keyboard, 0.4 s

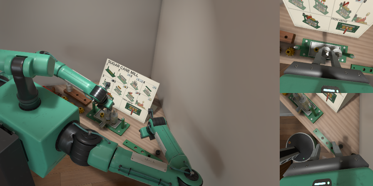R 141 1270 953, -16 91 37, 92 0 39, 41. L -82 1312 1175, 22 91 36, 85 0 -53, 29. Base. Camera 1443, 6 71 71, 100 -8 0

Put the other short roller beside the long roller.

L> a9 r53 w8 e1
